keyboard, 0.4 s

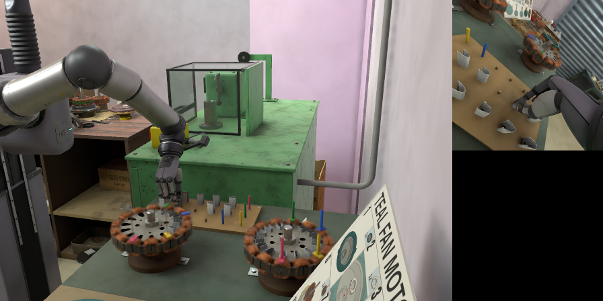R -138 420 901, 17 99 -5, -30 0 -95, 1, tips 13 28 105, 14 48 107, 5 37 62, -8 34 55. Base. Camera 449, -1 31 95, 100 3 0

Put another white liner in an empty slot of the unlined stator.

> d1 r14 q1 x1 thumb 0 -1 -1 index -1 1 -2 middle 0 0 -2 ring 0 0 -1
